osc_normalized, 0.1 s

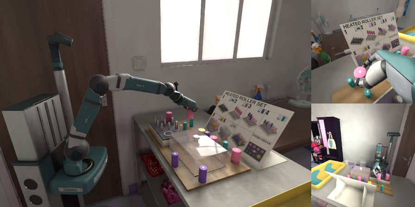R 655 311 167, 17 69 -71, 90 -40 -17, 20, tips 15 22 124, 15 72 125, 6 43 67. Base. Camera 501 -704 550, -6 95 -32, 100 5 -2

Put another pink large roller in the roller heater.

[-0.136, 0.001, 0.038, 0.002, -0.001, 0.023, 0.89, 0.000, 0.000, 0.000, 0.000, 0.000, 0.000, 0.000, 0.000, -0.006, 0.000, 0.000, 0.000]
